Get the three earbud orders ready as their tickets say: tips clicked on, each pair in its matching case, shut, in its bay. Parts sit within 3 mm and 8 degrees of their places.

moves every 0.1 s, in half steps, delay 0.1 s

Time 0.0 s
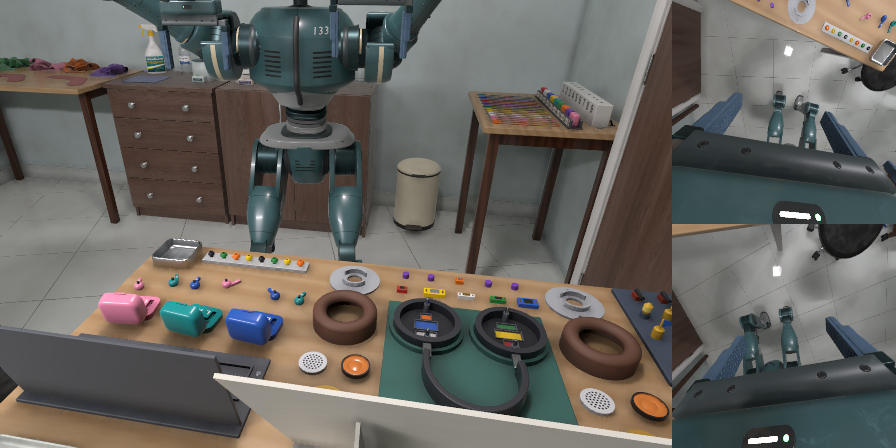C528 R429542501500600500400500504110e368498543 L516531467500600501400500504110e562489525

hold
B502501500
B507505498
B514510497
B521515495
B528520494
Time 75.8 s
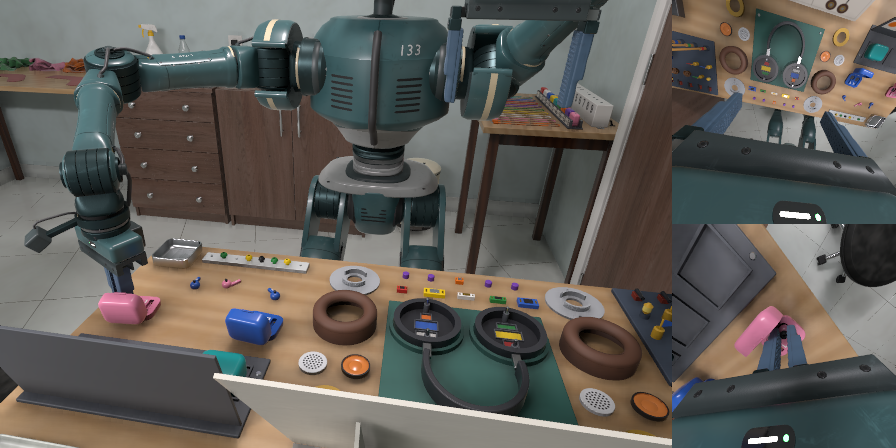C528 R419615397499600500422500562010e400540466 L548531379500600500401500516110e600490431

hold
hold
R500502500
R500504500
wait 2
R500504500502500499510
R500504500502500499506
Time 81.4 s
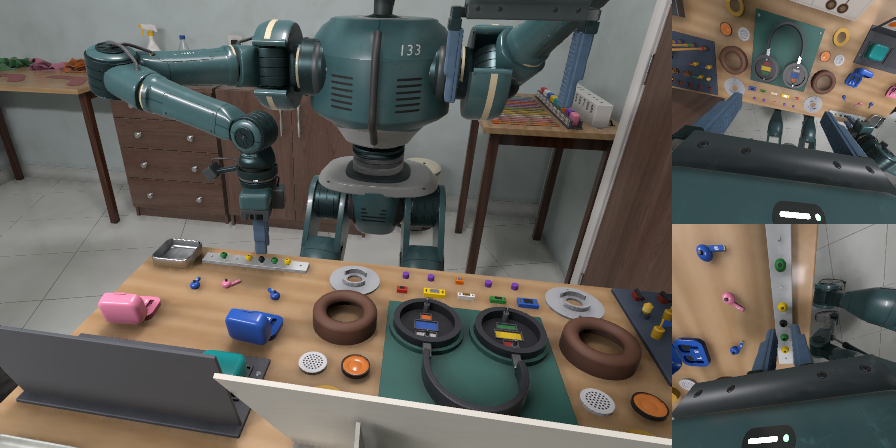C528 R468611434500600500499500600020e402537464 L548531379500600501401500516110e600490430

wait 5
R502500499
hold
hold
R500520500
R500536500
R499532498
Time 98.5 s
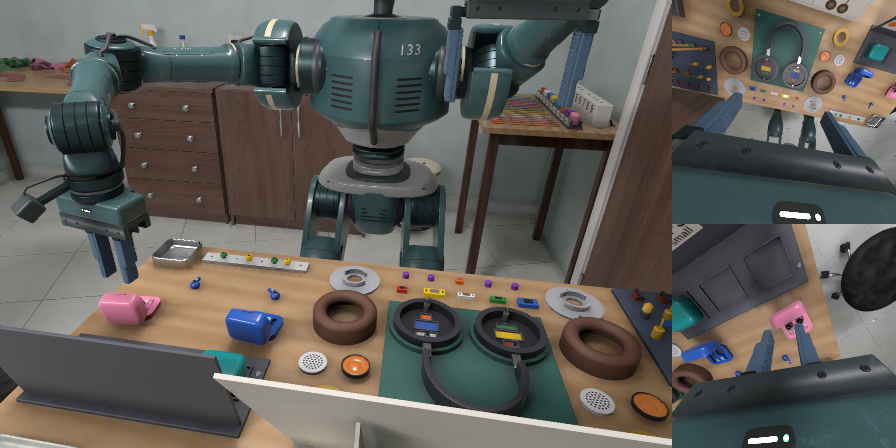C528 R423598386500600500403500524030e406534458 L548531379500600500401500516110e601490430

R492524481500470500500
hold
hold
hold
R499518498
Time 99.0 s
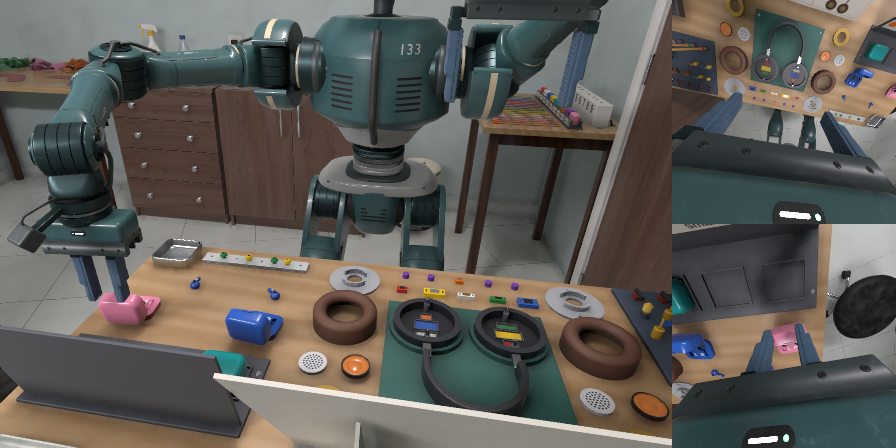C528 R421602383500600500400500506030e407536456 L548531379500600500401500516110e601490430

R498534497500502500500
R498530504
R501512512
R501498519
R500492524
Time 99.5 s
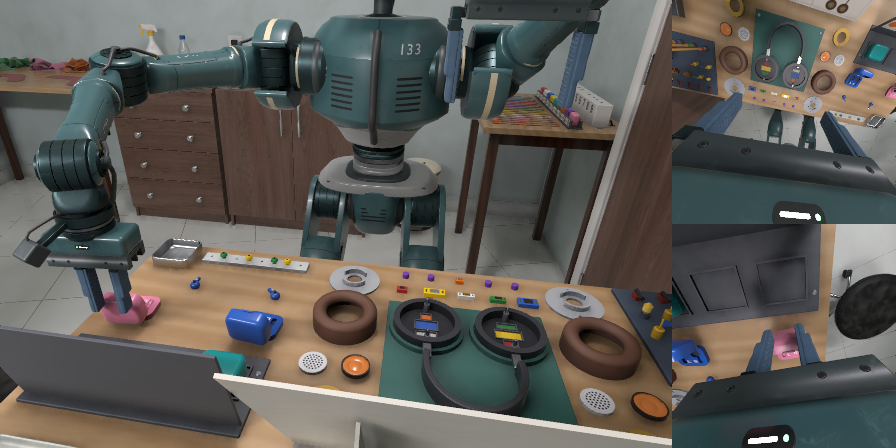C528 R421607385500600500400500507030e406538457 L548531379500600501401500516110e601490430

R501492530
R504496534
R502502535
R500508536
R502516535
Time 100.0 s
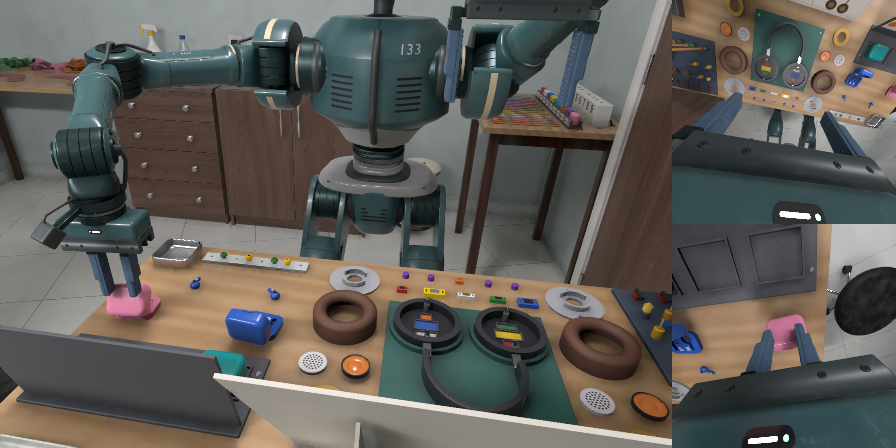C528 R422606393500600500400500507030e401537465 L548531379500600501401500516110e601490430

R503522529
R502526521
R499522513500500500520
R499498506
R500472500500500500540
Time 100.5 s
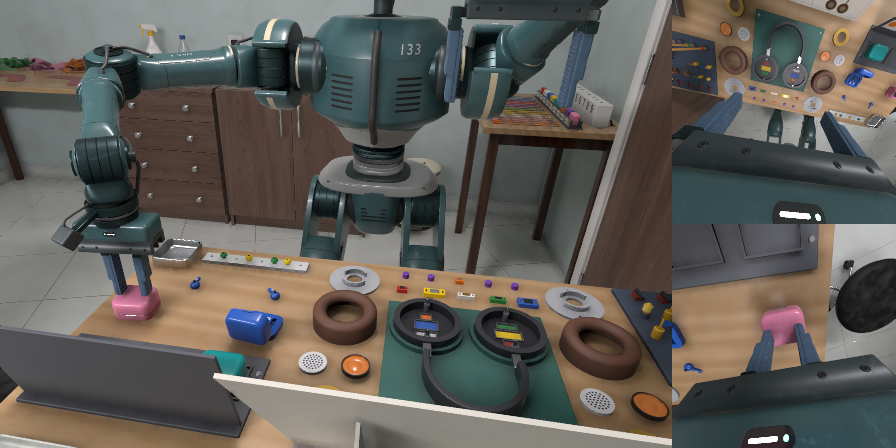C528 R422611399500600500400500507038e398539469 L548531379500600501401500516110e601490430

R501460497500500500533
R501462497
R502476499
hold
hold
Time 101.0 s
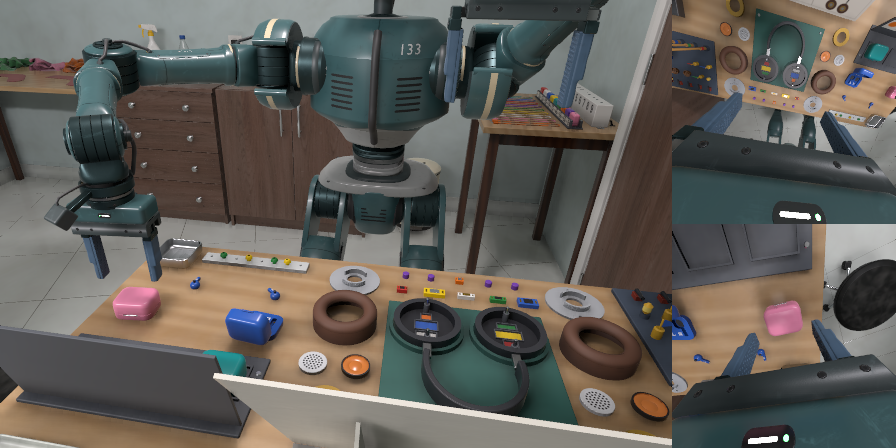C528 R422603399500600500400500507076e398536469 L548531379500600501401500516110e601490430

hold
R500524500
R500546500e504506492
R499554498e505512489
R499548498
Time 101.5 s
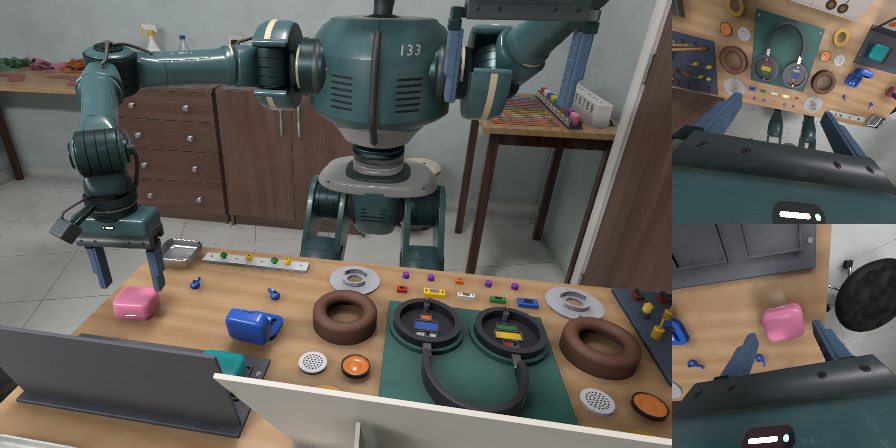C528 R422611399500600500400500507076e399538468 L548531379500600501401500516110e600490430

R500542500
R500534500
R500520500
hold
hold
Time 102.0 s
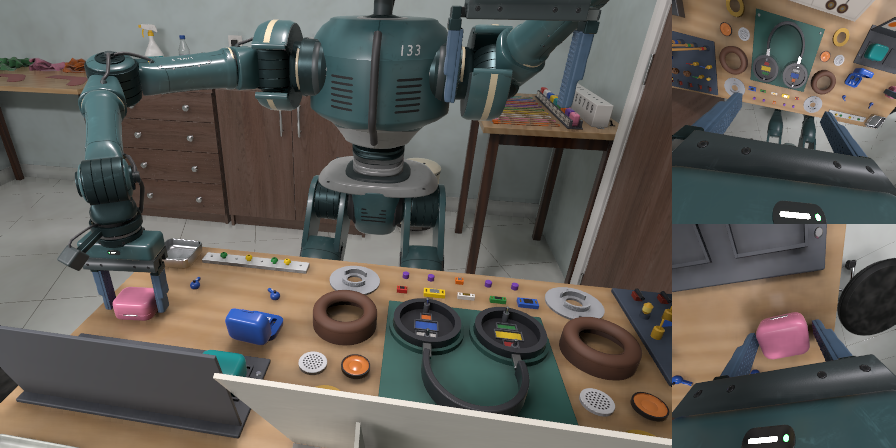C528 R422618399500600500400500507076e399541467 L548531379500600500401500516110e600490430

R500500500500500500495
hold
R500500500500500500495
R500500500500500500495
R500500500500500500495
R500500500500500500495
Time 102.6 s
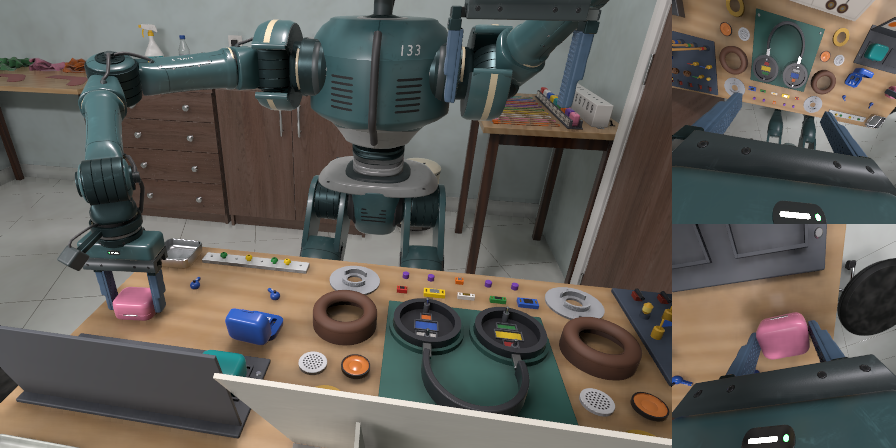C528 R422618399500600500400500507063e399541467 L548531379500600501401500516110e600490430

R500500500500500500495
hold
hold
R500500500500500500495
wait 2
R500488500
R502474496
R517462472500504500500
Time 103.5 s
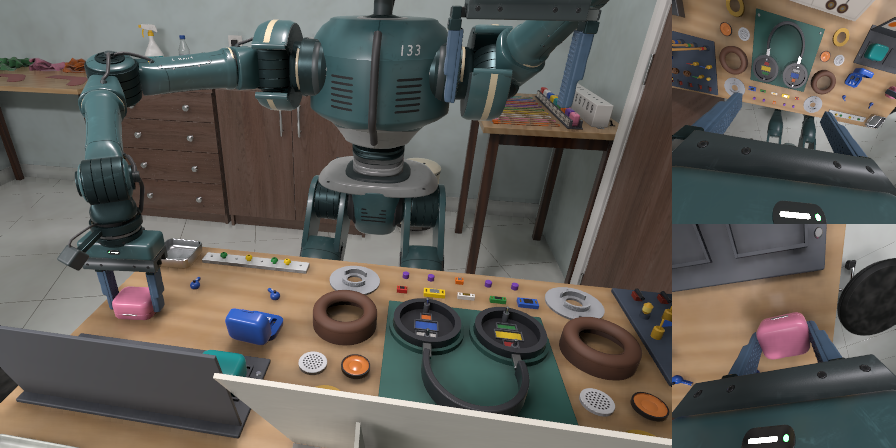C528 R422616399500600500400500507061e399540467 L548531379500600501401500516110e600490430

R532458444500506500500
R541466429501506502500
R543476425500506500500
R544486422500506500500
R544494422500506500500
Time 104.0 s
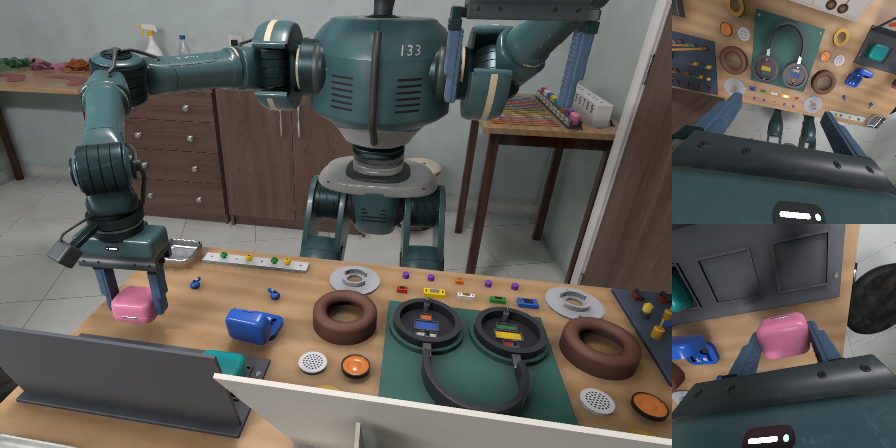C528 R431608382500600501401500512061e412539450 L548531379500600500401500516110e600490430

R545498421498506501500
R541496426498506501500
R524496454
R507500486497502499500
hold
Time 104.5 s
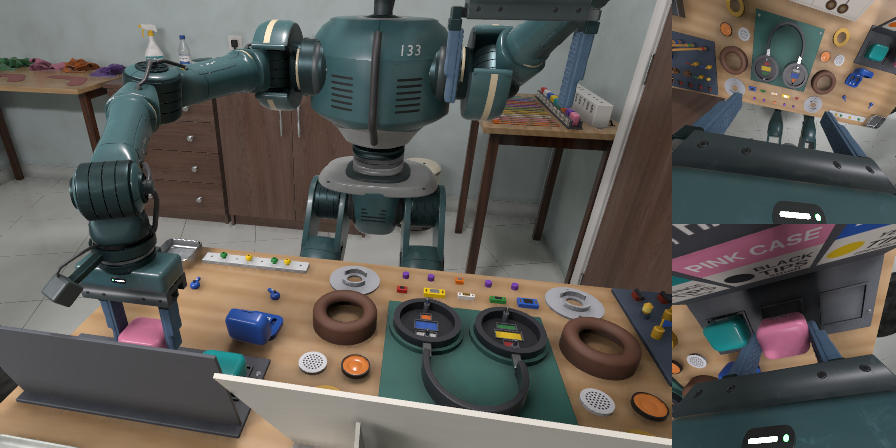C528 R441607365500600500401499516061e428541438 L548531379500600501401500516110e600490430

hold
hold
hold
R498528501
R498554501
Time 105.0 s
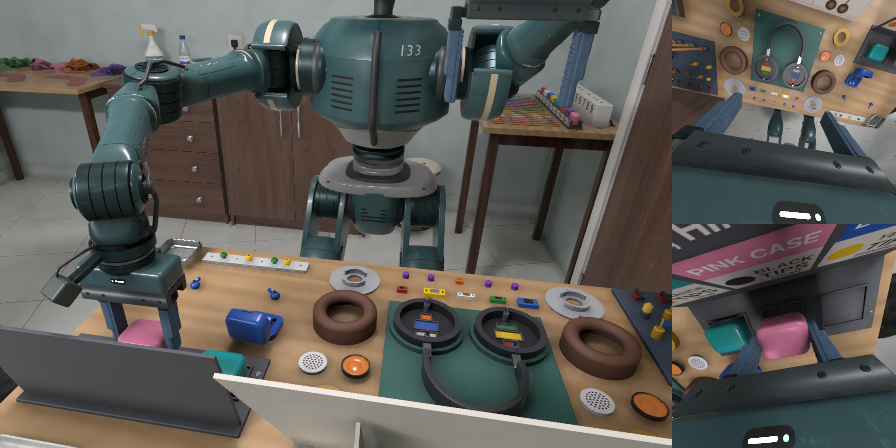C528 R441608365500600499401500517061e428542439 L548531379500600500401500516110e600490430

R500550500
R500530500
R500514500
hold
R500504500
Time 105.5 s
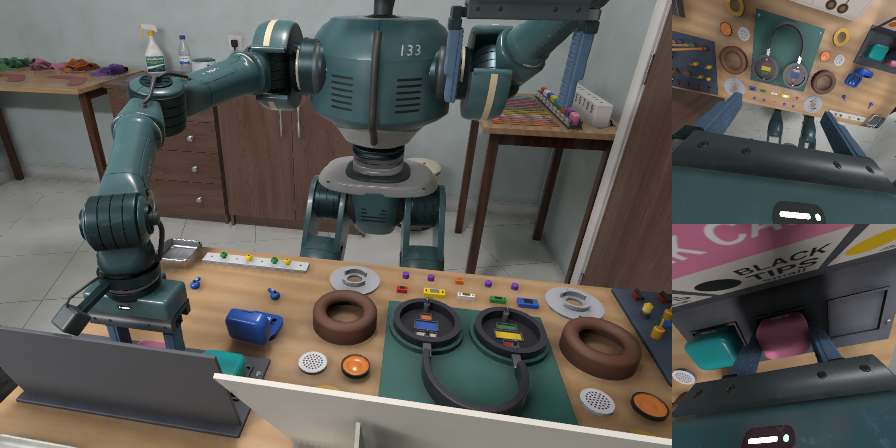C528 R440617365500600500401500517061e429546438 L548531379500600500401500516110e600490430

hold
R500504500502500499510
R500504500502500499509
hold
hold
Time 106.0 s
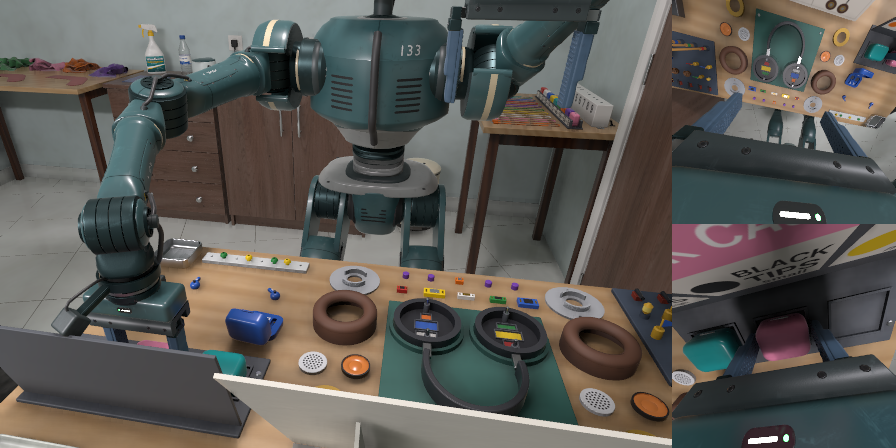C528 R440618365500600500401500517070e429547438 L548531379500600501401500516110e600490430

hold
hold
R500470500
R499440503500500500495
R501424509500498500500
R507428522501494502495e474454518
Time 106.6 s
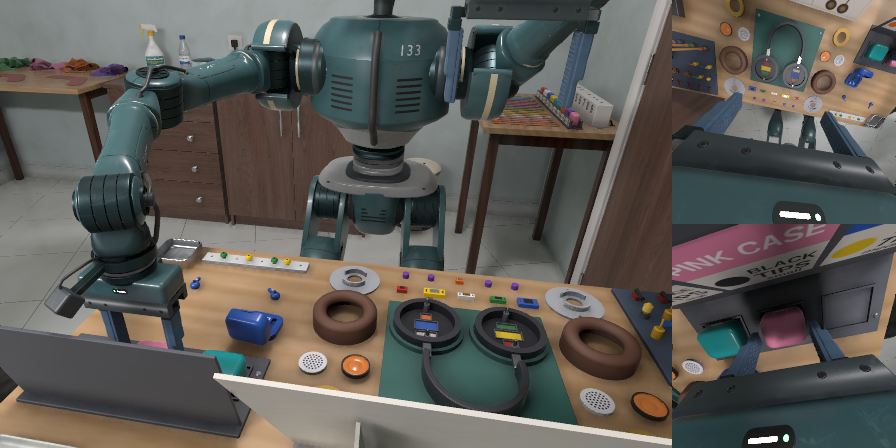C528 R441607366500600500401500516065e426541439 L548531379500600501401500516110e600490430

R515452550501484502500e452458535
R524482581500476500495
R527500596500472500500
R528502597500472500495
R528502597502472499500
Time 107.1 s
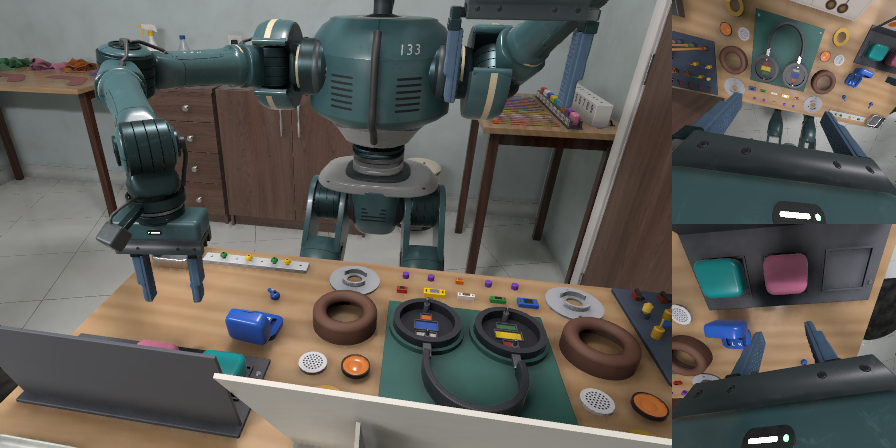C528 R447601387499600499400499495051e411534452 L548531379500600501401500516110e600490430

R528502597502472499495
R529502596501472502500
R530502598501470502495e470494542
R529502599502470499500e472496544
R529502596502472499495e477498537
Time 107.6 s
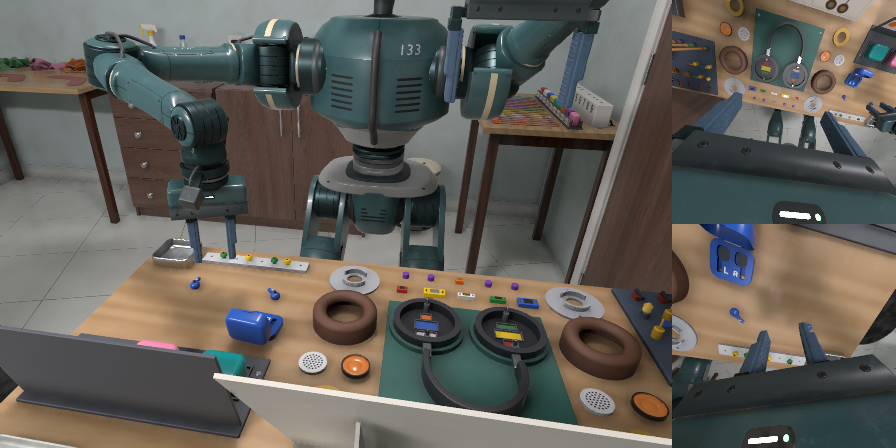C528 R456601417500600499406499466037e401533465 L548531379500600501401500516110e600490430

R529502596503472501500
R527508593503472501495
R519534567502480499500
R510556537500490500495
R505542514500496500500
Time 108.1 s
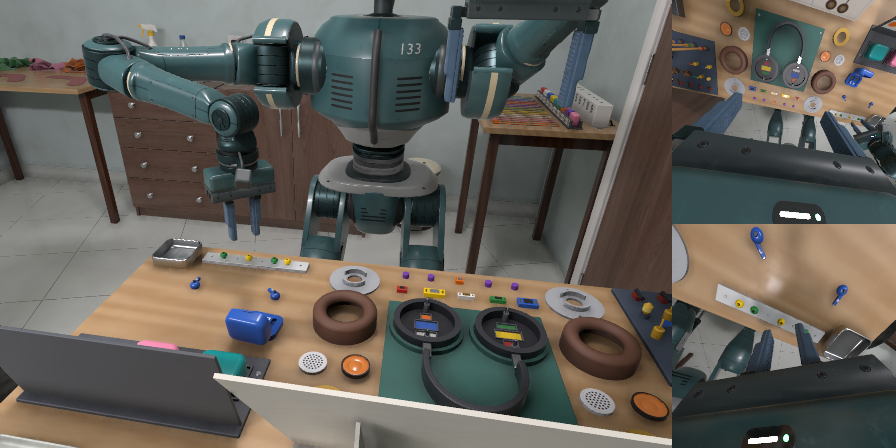C528 R461607434499600500414499450026e397536471 L548531379500600501401500516110e601490430

R502516503502498499495
hold
R500500500
R500504500
R502526499
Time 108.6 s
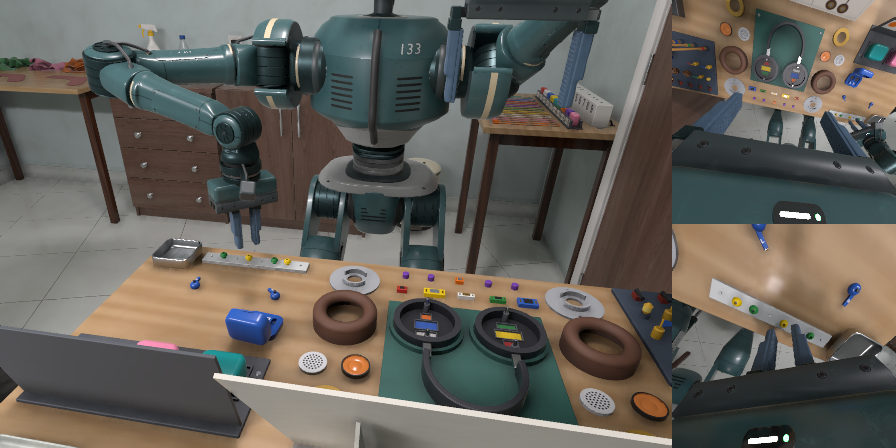C528 R461610435500600500414500449021e398537471 L548531379500600500401500516110e601490430

R502546499
R500540500
R500522500
hold
R500502500
